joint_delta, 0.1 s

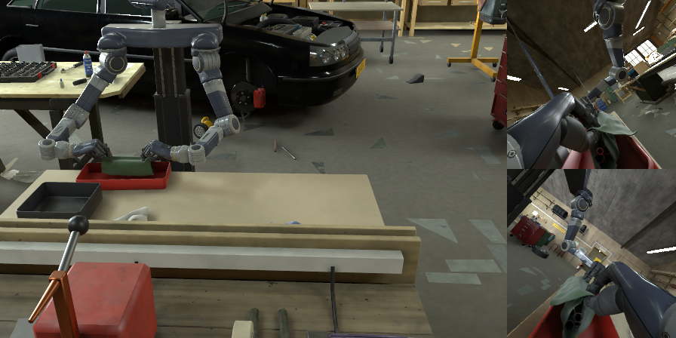R joints 56 42 -66 57 119 -104 -102, 415 -171 912, -15 70 -70, -14 68 72, 0, tips 14 38 125, 21 50 125, 7 49 126, -10 43 56, -22 42 51. L joints 38 27 -61 69 113 -82 -97, 403 -21 910, -13 -78 -62, 10 61 -79, 0, tips 14 -33 124, 23 -44 124, 6 -45 125, -10 -43 56, -22 -41 51. Torso joints 619. Base. Camera 2271 531 1744, -90 -5 -43, -5 100 -1

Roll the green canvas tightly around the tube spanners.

R489510508493506500504500t503529487i498484493m497488493r500500500l501500500 L492511506498507501505500t505463481i493515492m498516489r500500500l501501501
